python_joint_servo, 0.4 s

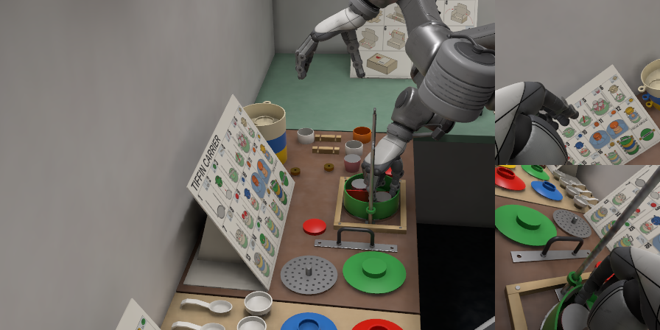R joints 59 40 -80 123 32 -60 63, 528 34 51, -4 9 -100, 73 68 3, 25, tips 14 21 134, 16 77 135, 7 47 73, -11 44 64. L joints 99 51 -69 112 73 -89 83, 650 63 396, 0 0 -100, -100 0 0, 104, tips 9 10 133, 25 -112 135, 6 -113 135, -11 -113 131. Torso joints 699. Base. Camera 539 1319 950, 21 -82 -53, -98 -20 -7
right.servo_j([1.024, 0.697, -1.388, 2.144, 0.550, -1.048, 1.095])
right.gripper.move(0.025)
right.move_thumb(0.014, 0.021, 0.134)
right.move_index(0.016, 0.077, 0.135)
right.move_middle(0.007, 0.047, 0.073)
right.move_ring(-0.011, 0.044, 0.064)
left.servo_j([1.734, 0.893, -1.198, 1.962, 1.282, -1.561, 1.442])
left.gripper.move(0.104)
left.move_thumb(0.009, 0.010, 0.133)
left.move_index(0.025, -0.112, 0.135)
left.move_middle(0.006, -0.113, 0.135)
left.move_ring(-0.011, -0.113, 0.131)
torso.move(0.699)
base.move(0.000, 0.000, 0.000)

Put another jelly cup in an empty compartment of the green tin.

right.servo_j([1.023, 0.698, -1.388, 2.147, 0.549, -1.051, 1.096])
right.gripper.move(0.028)
right.move_thumb(0.014, 0.018, 0.134)
right.move_index(0.016, 0.078, 0.135)
right.move_middle(0.007, 0.047, 0.072)
